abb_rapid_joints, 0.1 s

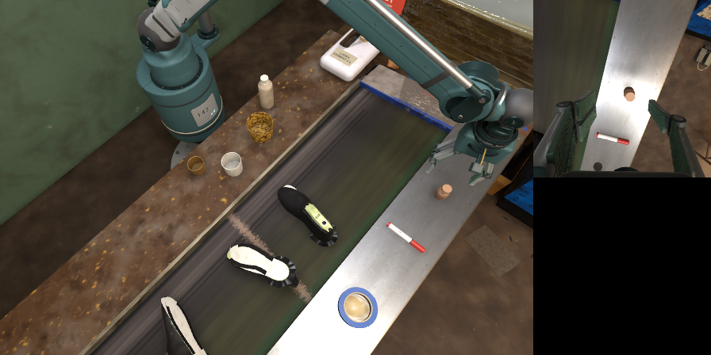R joints -15 49 118 0 90 -90, 1024 274 150, 0 0 -100, 97 26 0, 110. Torso joints 53. Camera 954 -373 1040, -34 27 -90, 73 68 -8
MoveAbsJ [-15.4,49.0,117.9,0.0,90.0,-89.6], vmax, fine, tool0;
g_MoveTo 109.9;
Set_torso [53.0];

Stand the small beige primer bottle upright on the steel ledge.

MoveAbsJ [-15.8,45.2,118.5,0.0,90.0,-89.2], vmax, fine, tool0;
g_MoveTo 149.9;
